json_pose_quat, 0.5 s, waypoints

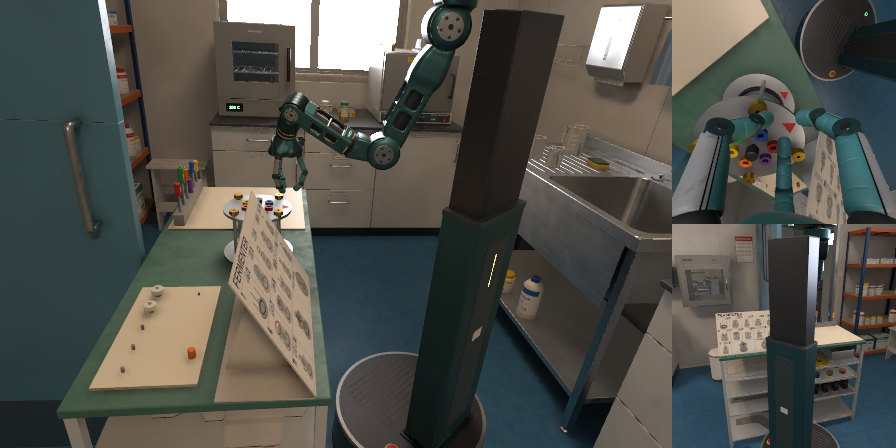R 378 259 208, -11 2 -99, -98 16 11, 32, tips 0 -23 152, 22 12 152, -22 12 153. Base. Camera -577 986 655, 64 -63 -43, -68 -73 5
{"arm": {"position": [0.378, 0.259, 0.208], "rotation": [0.036, 0.647, -0.760, -0.043], "gripper": 0.032, "thumb": [0.000, -0.023, 0.152], "index": [0.022, 0.012, 0.152], "middle": [-0.022, 0.012, 0.153]}, "base": [0.000, 0.000, 0.000]}

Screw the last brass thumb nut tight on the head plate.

{"arm": {"position": [0.408, 0.267, 0.206], "rotation": [-0.001, 0.830, -0.558, -0.005], "gripper": 0.033, "thumb": [0.000, -0.024, 0.153]}, "base": [0.000, 0.000, -0.001]}
